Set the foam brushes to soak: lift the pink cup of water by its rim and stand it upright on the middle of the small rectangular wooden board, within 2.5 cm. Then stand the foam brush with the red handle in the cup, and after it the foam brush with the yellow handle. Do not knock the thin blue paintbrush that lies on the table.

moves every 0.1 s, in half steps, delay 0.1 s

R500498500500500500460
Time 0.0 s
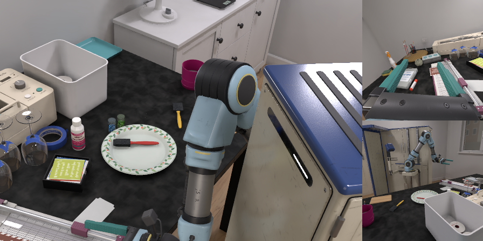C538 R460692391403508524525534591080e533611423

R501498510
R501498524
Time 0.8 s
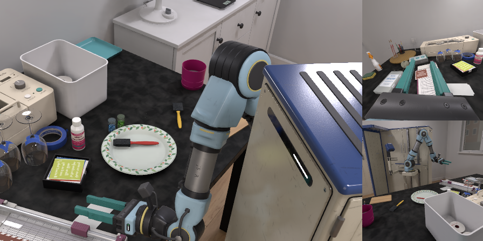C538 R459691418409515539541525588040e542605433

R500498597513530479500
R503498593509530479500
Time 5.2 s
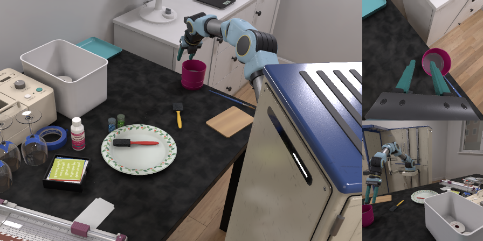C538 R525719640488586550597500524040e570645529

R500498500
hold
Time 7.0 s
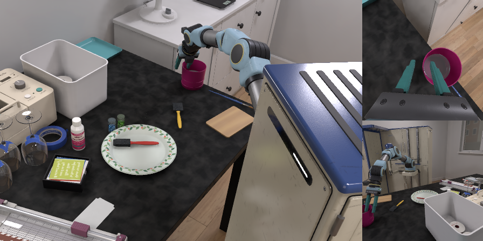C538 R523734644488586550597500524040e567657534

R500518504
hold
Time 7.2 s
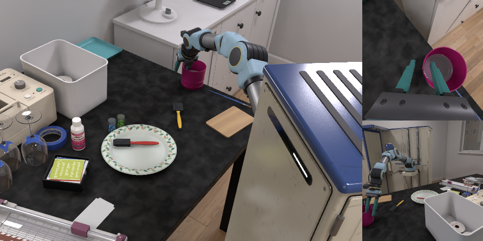C538 R523737645488586550597500524040e567659534

R500500500
hold
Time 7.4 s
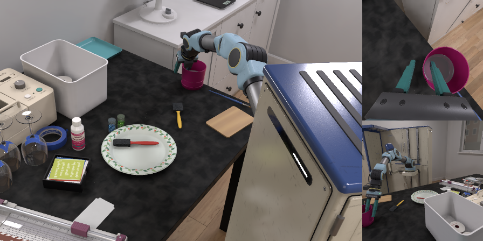C538 R523738645488585551597500524040e566659534

hold
R500496498500500500460
hold
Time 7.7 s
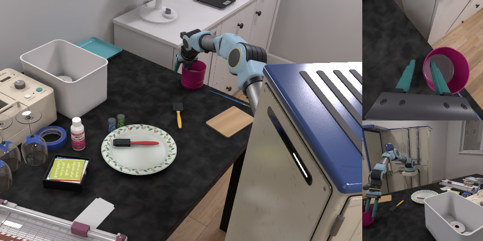C538 R523738645488585551597500524039e566659534

hold
hold
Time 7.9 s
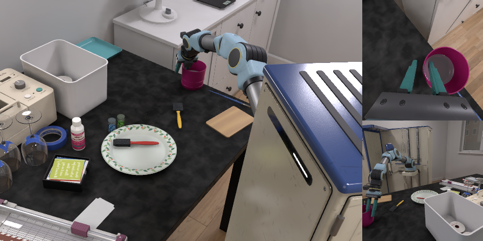C538 R523738645488585550597500524021e566659534

hold
R500498500
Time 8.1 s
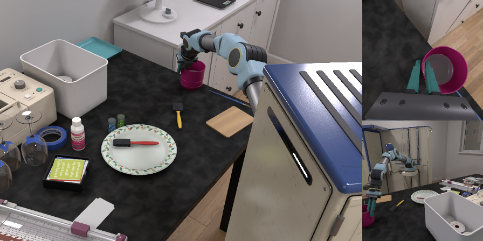C538 R523738645488585551597500524008e566659534

hold
hold
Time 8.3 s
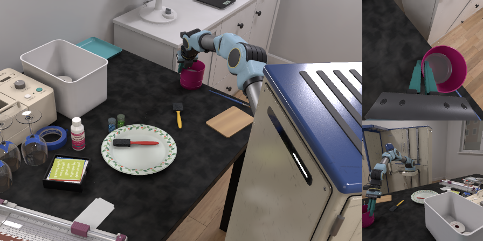C538 R523738645488586550597499524007e566659534

hold
hold
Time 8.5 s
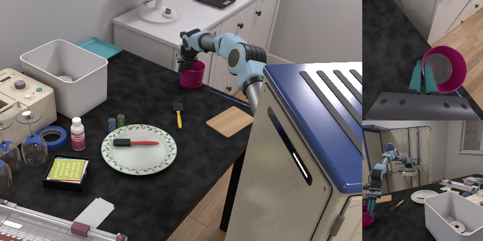C538 R523738645488586551597499524007e566659534

hold
hold
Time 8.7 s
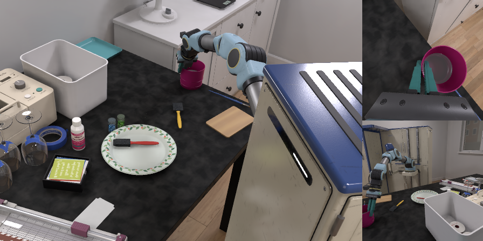C538 R523738645489586551597499524007e566659534

R500500498
hold
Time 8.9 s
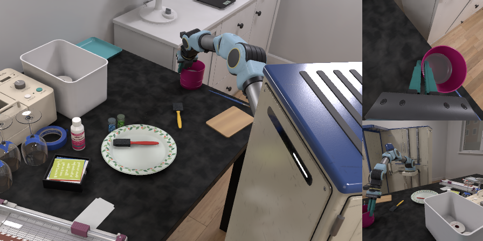C538 R523738645489585551597499524007e566659534

hold
R502494498
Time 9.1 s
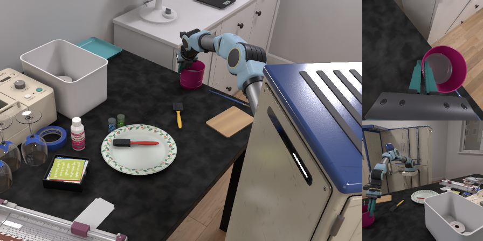C538 R523738645488585551597499524007e566659534

R502488498
R505476495
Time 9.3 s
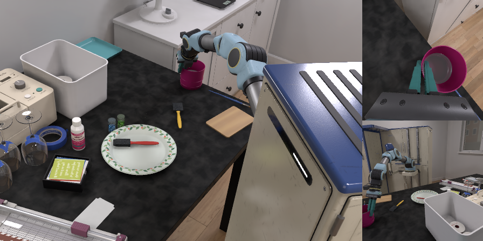C538 R523737645488586550597499524007e567658534

R508464487
R515456478502502500500
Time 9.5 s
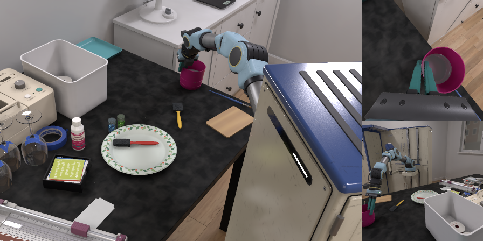C538 R524734644487586550597500524007e568655533

R522454468
R532454453500504496500
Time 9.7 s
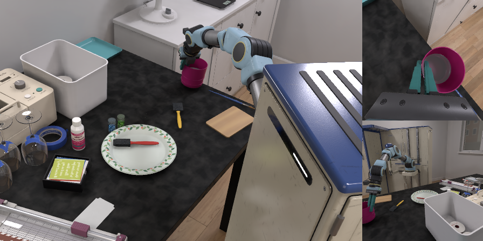C538 R526730641488585551597500523007e570649530

R539460442500504496500
R547472431500506496500
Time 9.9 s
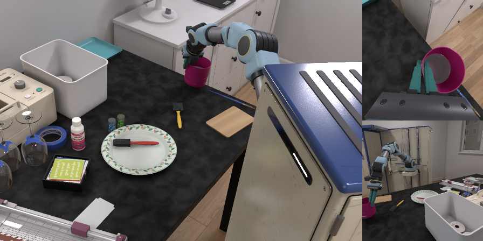C538 R529726635489585552598499521007e572640526

R554482422500506496500
R555490416500506496500
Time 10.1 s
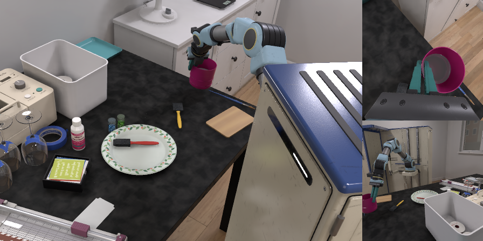C538 R535724626491585552598498519007e574631519

R557494414498506496500
R555498414498506496500
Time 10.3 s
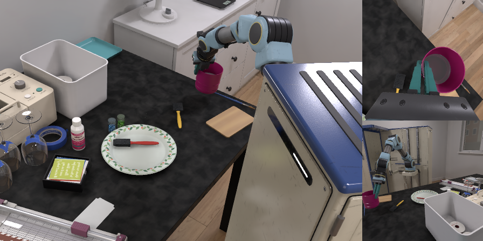C538 R541724617493585552599498517007e575624513

R556498416500506496500
R555500416500506496500
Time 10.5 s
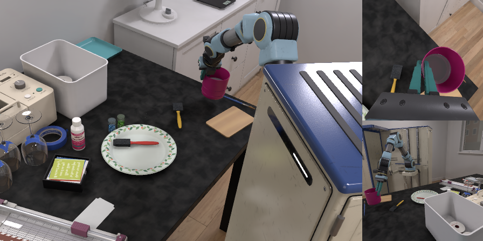C538 R547724608495585553599497515006e576618506

R552504420499506494500
R547510425498506496500
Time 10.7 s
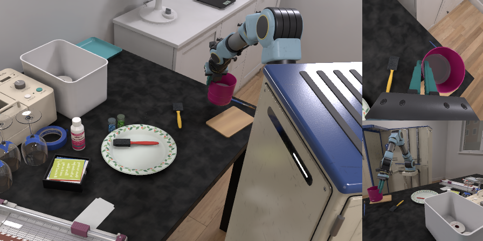C538 R553725599497585553599495512006e575613500

R542514435498506496500
R537520448
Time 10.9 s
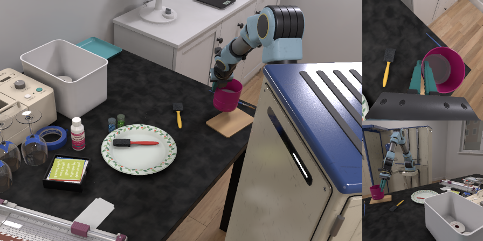C538 R557727592499585552599495510006e574610496

R527526459500502498500
R520528470500502498500
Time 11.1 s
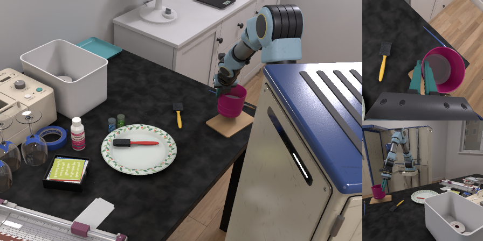C538 R560730587500585553599494510006e572610494

R513528479
R507524489500502496500
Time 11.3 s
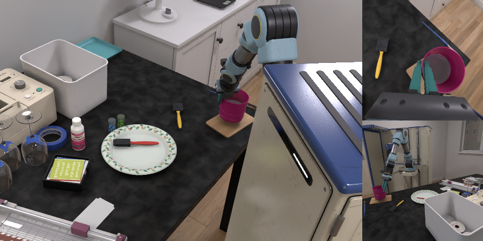C538 R561734585500585552599494509006e568610494

R505518495
R502510496
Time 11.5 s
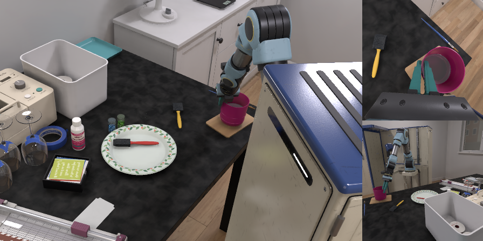C538 R562736584501585553599493509006e564612495

R502504498
hold
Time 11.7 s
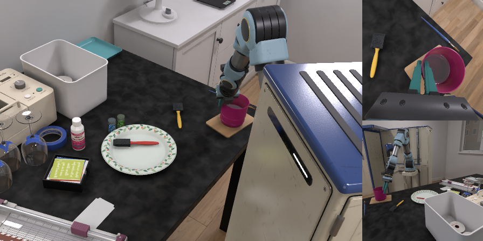C538 R562737584502585552599493509006e563612495

R502502498
hold
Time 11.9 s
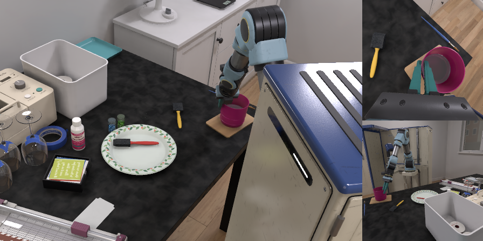C538 R562737584502585552599492509006e563612495

hold
R500496500
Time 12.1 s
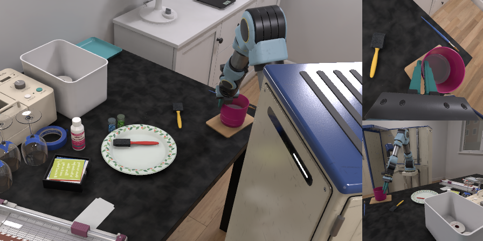C538 R562737584502585552599492509006e563612495

hold
hold
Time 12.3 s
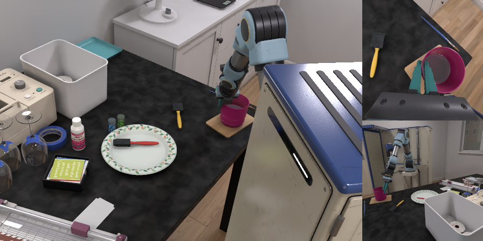C538 R562737584502585552599493509006e564612495

R500498500500500498500
R500500500500500500525
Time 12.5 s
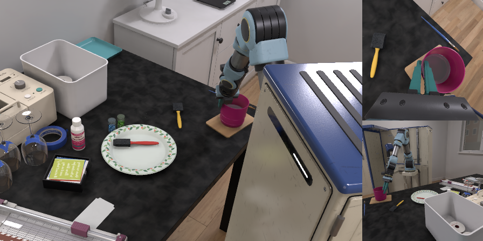C538 R562737584502585552599492509006e563612495

hold
R502498500
